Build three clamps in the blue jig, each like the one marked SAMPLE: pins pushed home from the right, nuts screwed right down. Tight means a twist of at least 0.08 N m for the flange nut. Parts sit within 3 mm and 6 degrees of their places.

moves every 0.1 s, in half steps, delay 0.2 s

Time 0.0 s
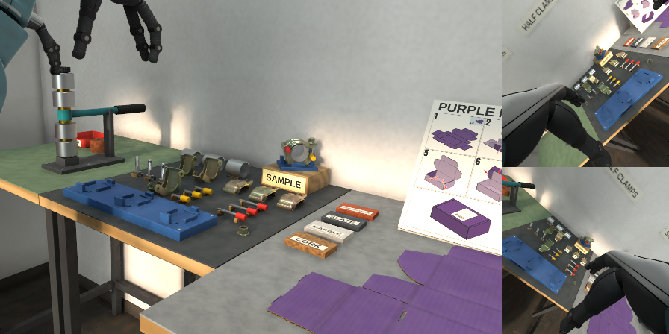C515 R450502412500600500563500578096t515488623i521606624m504606625e426511350 L396512450500600500437500422096t515512623i521394624m504394625e317495449

hold
R511504505e515498498
R532508512e536496495
R555512520e562492491
R569516528e586486487
R578520533e598478482
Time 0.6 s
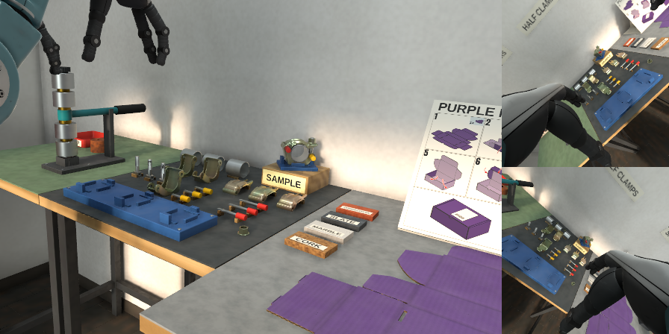C515 R455503414500600500563500578096t515488623i521606624m504606625e430510349 L396512450500600500437500422096t515512623i521394624m504394625e317495449

R584520534e597470478
R583518532e588464479
R577518530e570466485
R561516526e543476495
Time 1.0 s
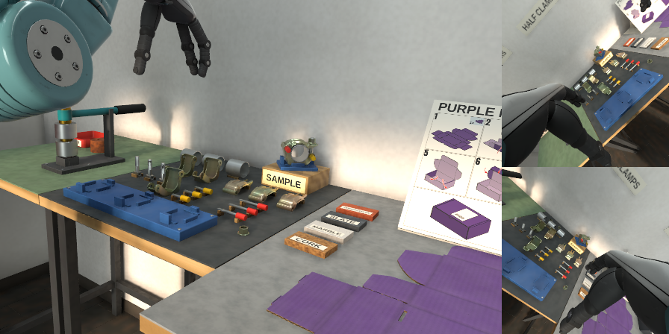C515 R472507420500600499563501578096t515488623i521606624m504606625e449506346 L396512451500600500437500422096t515512623i521394624m504394625e317495449

R544510520
R526506511
hold
R502500501
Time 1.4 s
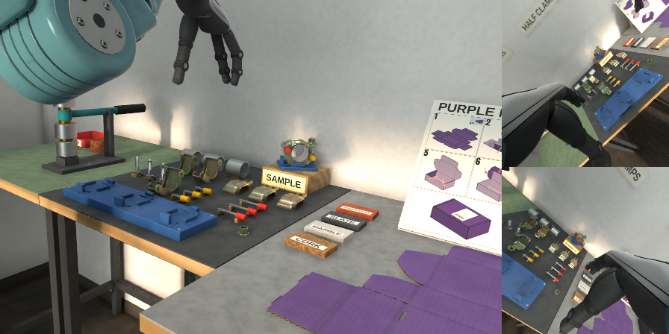C515 R483510425500600500563501578096t515488623i521606624m504606625e460500345 L396512451500600500437500422096t515512623i521394624m504394625e317495449

R500500500
hold
B501501500
B508504502
B520509504
B532515506
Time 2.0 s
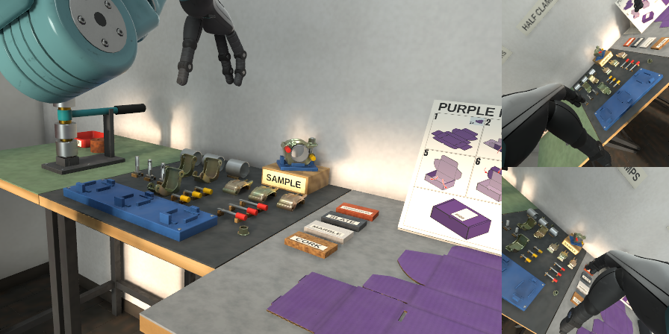C515 R484510426500600500563500578096t515488623i521606624m504606625e460500345 L396512451500600500437500422096t515512623i521394624m504394625e317495449

B542520508
B549524509
B552525510
B551525510
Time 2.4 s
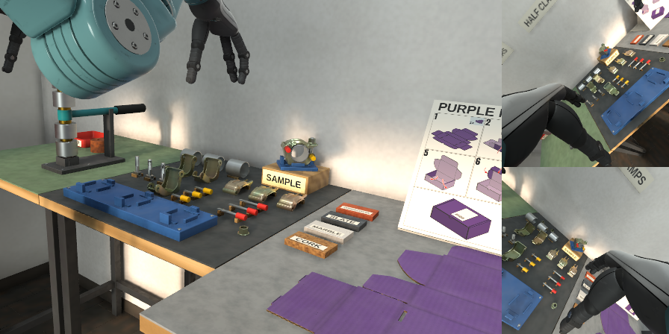C515 R486510442500600500561500579096t515488623i521606624m504606625e463500361 L398512465500600500439500421096t515512623i521394624m504394625e318495462

B547523509
B539519507
B529513506
B517508503
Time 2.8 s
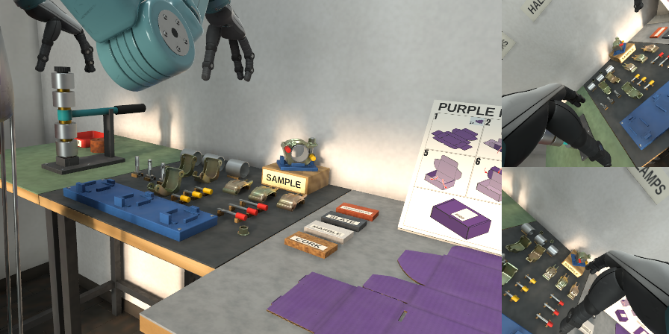C515 R489511470500600500559500581096t515488623i521606624m504606625e468500388 L400512491500600500441500419096t515512623i521394624m504394625e320495485

hold
hold
hold
hold
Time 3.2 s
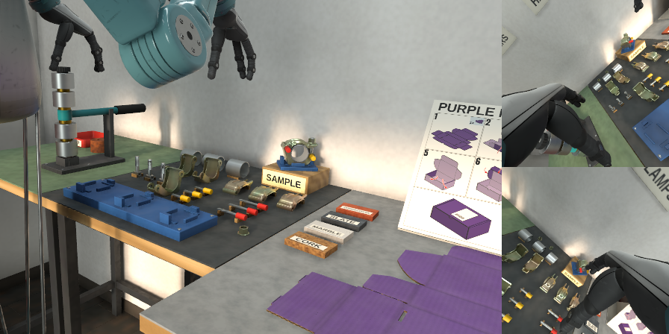C515 R490511481500600500558500581096t515488623i521606624m504606625e470500399 L401512501500600500442500419096t515512623i521394624m504394625e321495494

hold
hold
hold
hold
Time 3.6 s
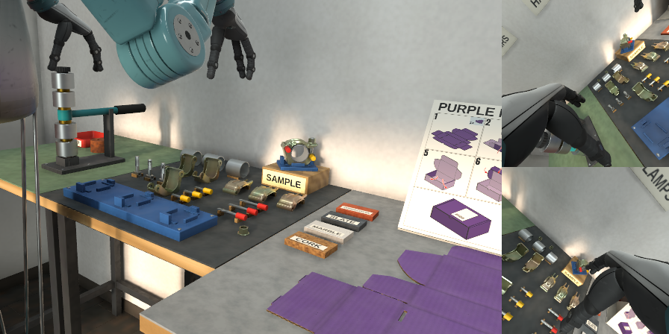C515 R490510480500600500558500581096t515488623i521606624m504606625e470500398 L401512500500600500442500419096t515512623i521394624m504394625e321495494

R500508500e498510501 L500508500e502516492
R499524502e495526503 L500524500e507542481
R500540500e493544504 L500540500e508564475
R500550500e491552504 L502550501e509572473
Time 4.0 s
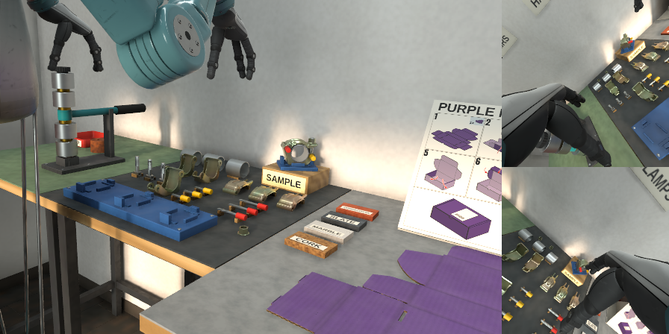C515 R490511480500600500558500581096t515488623i521606624m504606625e470500399 L401513500500600500442500419096t515512623i521394624m504394625e321496493

R500554500e491554502 L502554501e507570475
R500548500e495550503 L500548500e507564479
R500544500e497548505 L498542499e509560482
R500538500e496546507 L500538500e513560483
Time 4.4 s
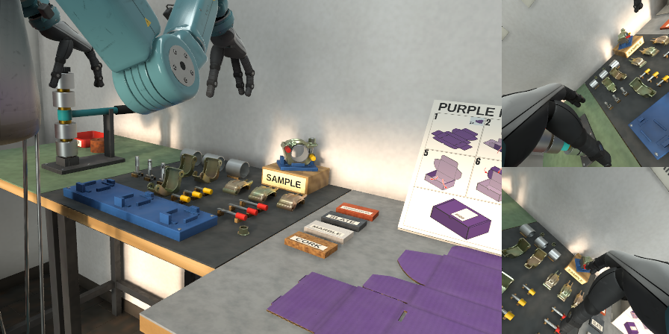C515 R490521480500600500558500581096t515488623i521606624m504606625e468511399 L401523500500600500442500419096t515512623i521394624m504394625e323510488

R500526500e499544512 L500528500e520558485
Re499524510 Le520540485
hold
hold
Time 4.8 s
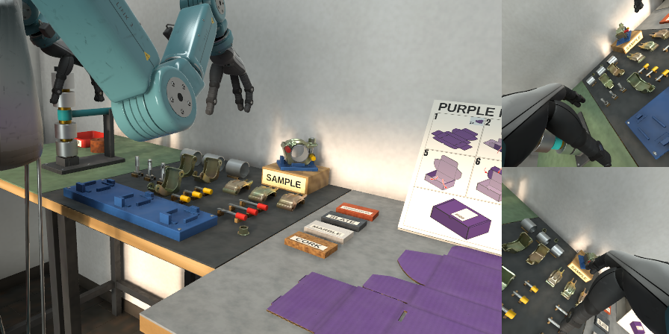C515 R490529480500600500558500581096t515488623i521606624m504606625e468521400 L401531500500600500442500419096t515512623i521394624m504394625e326523484

hold
hold
hold
L500500500
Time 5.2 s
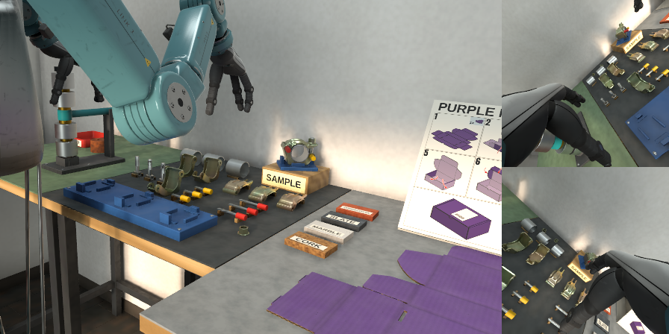C515 R490529480500600500558500581096t515488623i521606624m504606625e467521401 L401531500500600500442500419096t515512623i521394624m504394625e327525483

Li501500500
Li502500500m501500500
Lm502500500
Li502500500
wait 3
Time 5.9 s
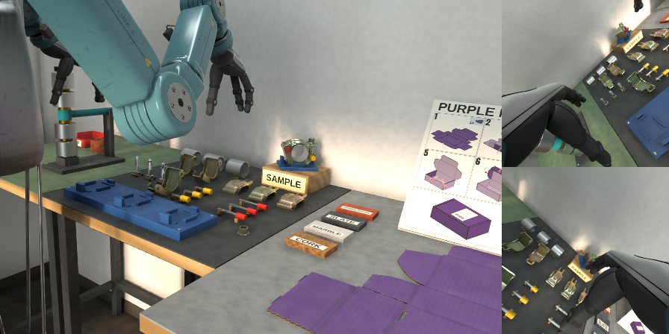C515 R490529480500600500558500581096t515488623i521606624m504606625e467522401 L401531500500600500442500419096t515512623i524395624m506394625e327524483

L504502501i500502501
L522514502498500501500t500495501i500509501m500506500
L547530504495498505500t500489501i500514501m500512500
L571544506490498506500t500489501i500512500m500512500
L586552510490498508500t500487500i500510499m500512500
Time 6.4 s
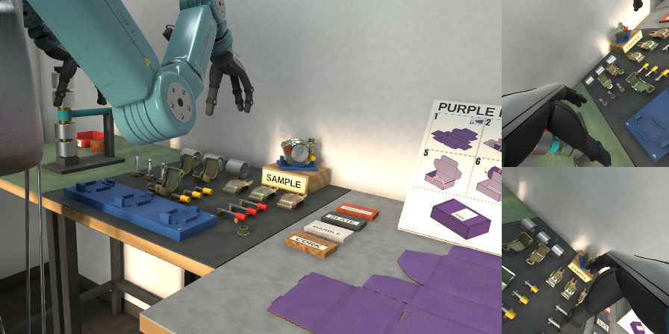C515 R490529480500600500558500581096t515488623i521606624m504606625e468522401 L402532500500600499442499419096t515511623i524398625m506395625e328525483

L593556509490498508500t500488500i500511500m500512500
L595558508490498508500t500488500i500512500m500512500e575486505
L595558508488498505500t500488500i500513500m500512500e570470524
L595558510488498505500t500489500i500512500m500512500e572464525
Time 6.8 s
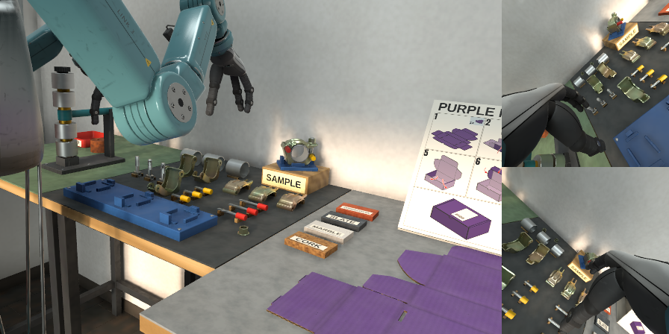C515 R490529480500600500558500581096t515488623i521606624m504606625e467522401 L419542502494599492444490418068t515496624i524414625m506411625e343525482

L594558512488496505500t500490500i500511500m500512500e581466505
L595556510490496506500t500490500i500505500m500511500
L593556508490498506500t500492500i500504500m500505500e594456489
L587554508490498506500t500497500m500503500e592440497
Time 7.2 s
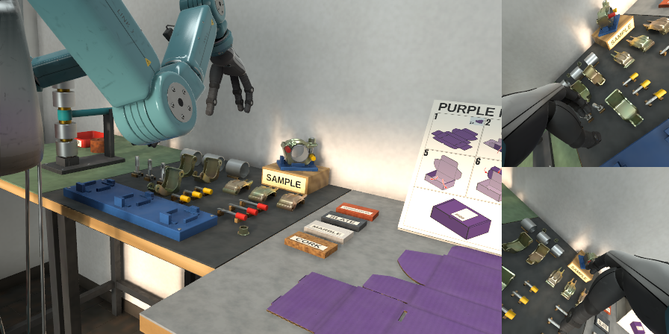C515 R490529480500600500558500581096t515488623i521606624m504606625e467521401 L441556504488598482447478418037t515481624i524430625m506428625e360518485

L568542509491498504500i500501500e579438498
L547528508t500497499i500503499m500503499e559450495
L524514502498498499500t500498500i500501500m501501500
L508504502t500497500i500501500m500501500
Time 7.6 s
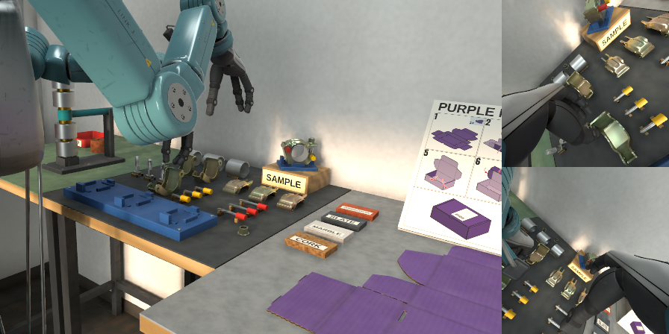C515 R490529480500600500558500581096t515488623i521606624m504606625e467521401 L457566505483595475449470420028t515476624i524433625m506432625e379507483

Lt500494499i500502500m500503499
Lt499500500i500499500m500499500
Lt500501500m500499500
L499510496
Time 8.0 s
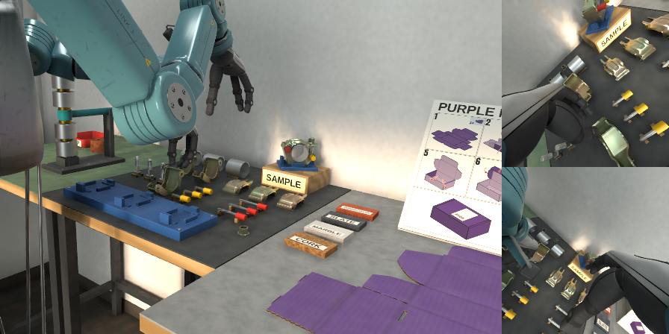C515 R490529480500600500558500581096t515488623i521606624m504606625e467521401 L459567505483595474449470419021t515471624i524435625m506435625e383503483

L496528491500502500500e496504501
L493538488e495502503
L492538492e497500503
L495526495e498500499
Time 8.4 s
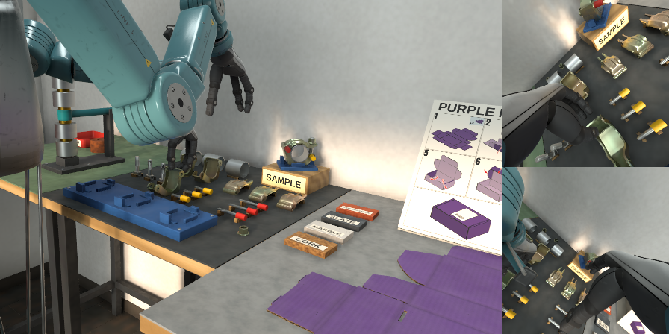C515 R490529480500600500558500581096t515488623i521606624m504606625e467522401 L459571504483595475449470420025t515473624i524433625m506433625e383504482

Le498500499
L500502500
hold
hold
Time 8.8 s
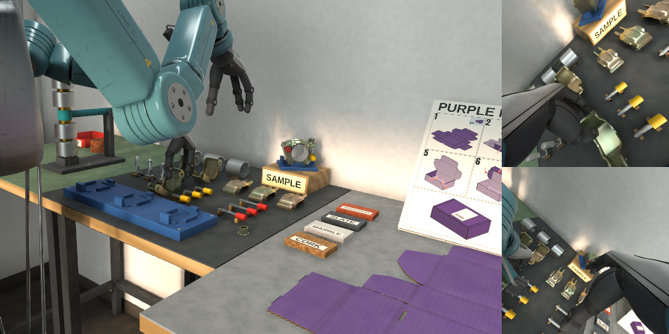C515 R490529480500600500558500581096t515488623i521606624m504606625e467522401 L458575503483595475449470420025t515474624i524433625m506433625e383504483

Lt500498500i500502500m500502500
Lt500496500i500505500m500504500
Lt500496500m500504500
Lt500501500i500505500m500504500
Li500505500m500504500
Li500505500m500504500
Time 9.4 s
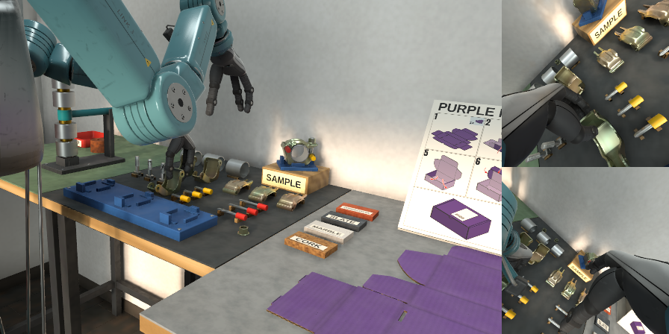C515 R490529480500600500558500581096t515488623i521606624m504606625e467522401 L458575503483595475449470420019t515471624i524437625m506437625e383504483

Li500505500m500504500
Li500505500m500504500
Li500505500m500504500
Li500506500m500505500
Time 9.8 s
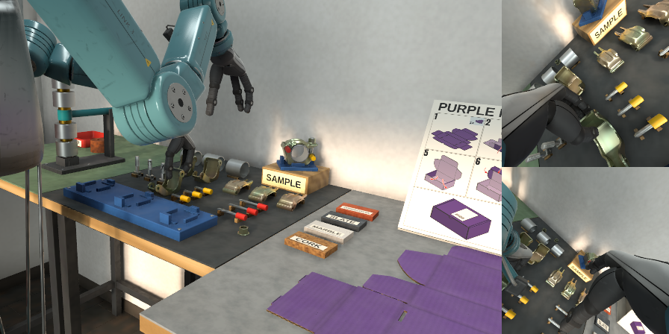C515 R490529480500600500558500581096t515488623i521606624m504606625e467522401 L458575503483595475449470420016t515473624i524443625m506441625e383504483

Li499500500m500505500
Lm500505500
Lt500492499i499504499m500501499
Lt501482496i498510497m500505497
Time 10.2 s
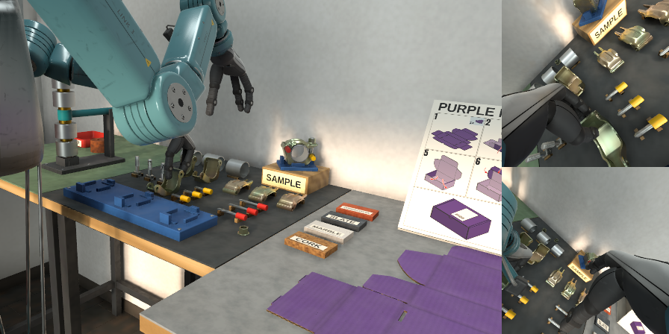C515 R490529480500600500558500581096t515488623i521606624m504606625e467522401 L458575503483595475449470420013t515474624i524446626m506446626e383504483

Lt502473492i497514495m499509494
Lt503474491i497514494m499511494
L500494500t503474490i496516493m499513493
L500470500e491490520
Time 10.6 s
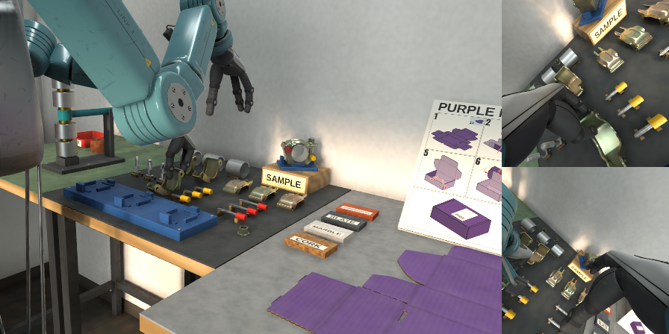C515 R490529480500600500558500581096t515488623i521606624m504606625e468522401 L458575503483595475449470420007t515470624i523448626m506447625e383504483

L500442500i497515494e485476542
L500414500500502500500t504474490m496511494e482460553
L494402498498508499500e481454557
L482420489496536499500e466468553
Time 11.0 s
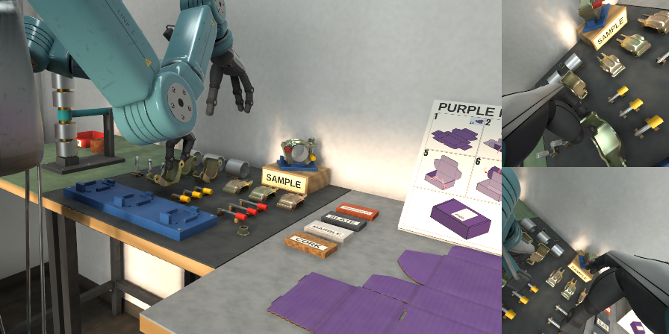C515 R490529480500600500558500581096t515488623i521606624m504606625e468522401 L458567503484595475448470420007t515471624i523449626m509448624e381502487

L468454479496564501500e453488548
L461484475496580501500e449500538
L459500473496586499500e453502531
L458508472496586499500
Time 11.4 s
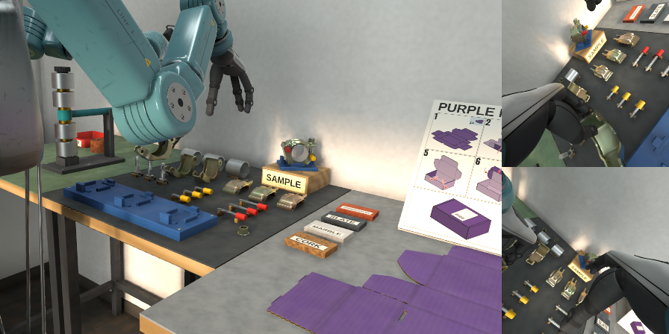C515 R490529480500600500558500581096t515488623i521606624m504606625e467521401 L454554501479595479430470435007t515471624i526450626m504447625e374496498

L456508472496586499500
L458508472496586501500
L458508472496586501500
L456508472496586501500
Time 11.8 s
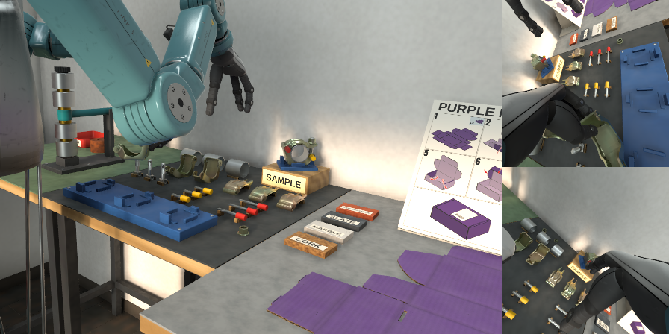C515 R490529480500600500558500581096t515488623i521606624m504606625e468522401 L445555495470595493405470489007t515471624i526450626m504448625e364496504

L456508472496586501500
L456508472498586501500t504473490i493514493
L456508472498586501500
L453508473499586504500
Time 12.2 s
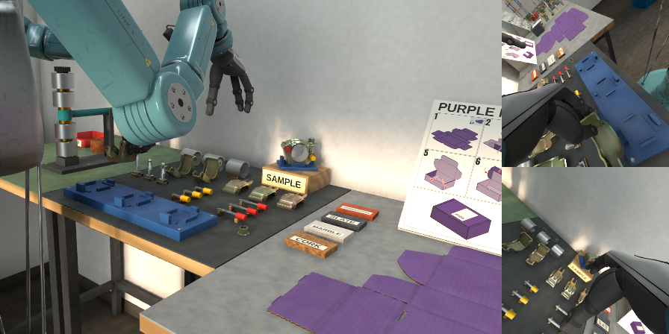C515 R490529480500600500558500581096t515488623i521606624m504606625e468522401 L435557490471595510417470547007t515471624i526450626m504448625e360496505

L453508473499586504500
L453508473499586504500
L453508473501586504500
L453508473501586504500
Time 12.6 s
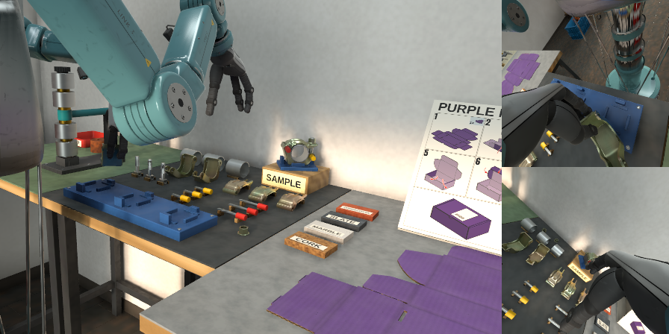C515 R490529480500600500558500581096t515488623i521606624m504606625e467522401 L425559484483595526469470590007t515471624i525449626m504448625e359496506

L455506476498584506500
L455506476498582506500
L458510479501576504500
L471520484501554502500t504473490i495516493
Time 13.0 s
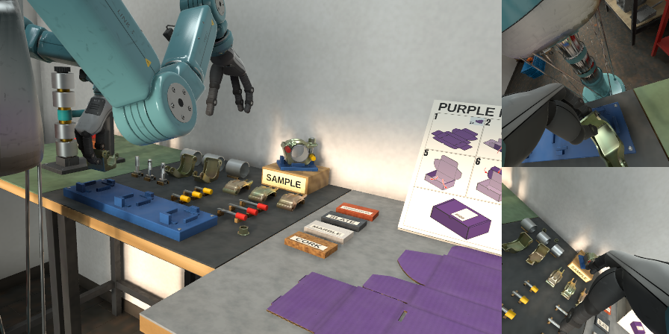C515 R490529480500600500558500581096t515488623i521606624m504606625e467522401 L415561479499595531528470591007t515471624i524449626m504448625e360496505

L486528492499530502500
L495522497
L498508499500502500500
Li500517493m501509495
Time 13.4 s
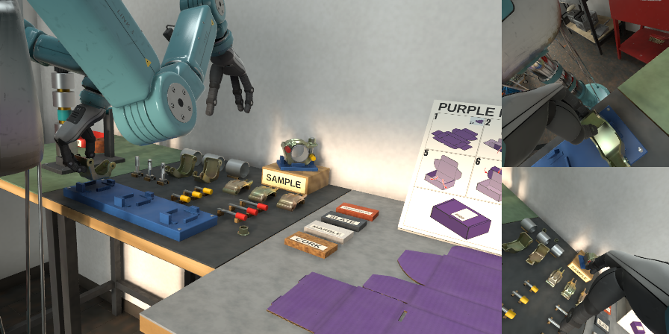C515 R490529480500600500558500581096t515488623i521606624m504606625e467522401 L410565476508595530558471576007t516470624i520448626m504449624e361497505

hold
hold
L502504494508510508500t500474490i503517493m501508496
L503508490514520516500
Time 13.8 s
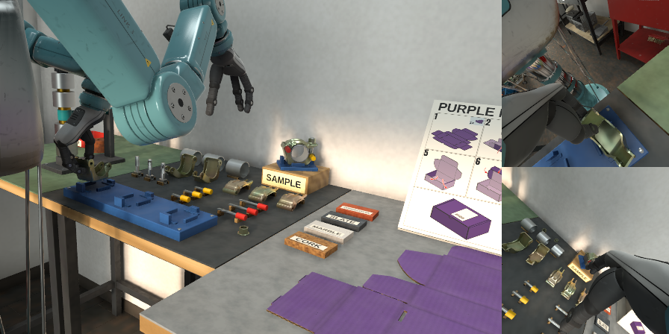C515 R490529480500600500558500581096t515488623i521606624m504606625e467522401 L410566476508595530558471576006t517470624i516447626m504450624e361497504

L504508493511516513500t498474491m501507497e540494481
L502508499
L500510500
L498510499
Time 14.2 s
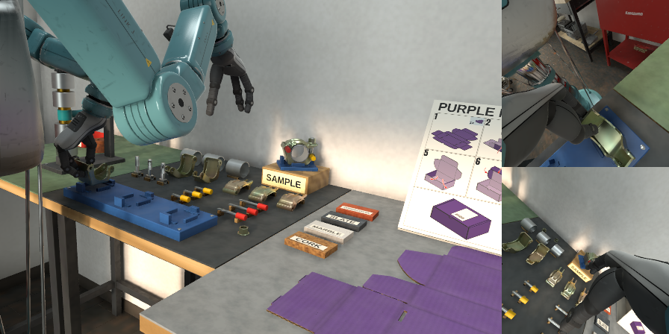C515 R490529480500600500558500581096t515488623i521606624m504606625e467521401 L411567475504593536568471568006t516470624i517448626m506449624e367497501

hold
L502502499
L505500497t499473490i502517493
L505500495
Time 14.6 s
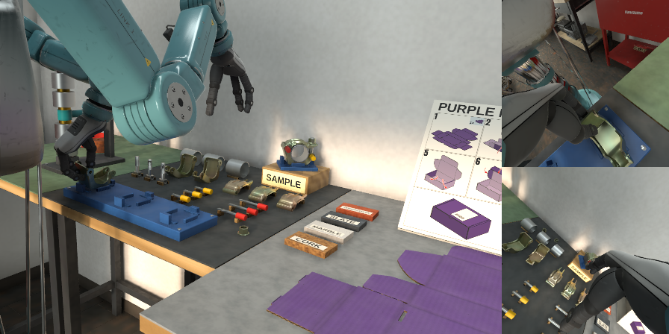C515 R490529480500600500558500581096t515488623i521606624m504606625e467521401 L410569475504593536567471568007t515470624i517448626m507449625e368498501

hold
L501500498499500498500i494512495m498509495
L498502501494502492500
L493504504491502487500
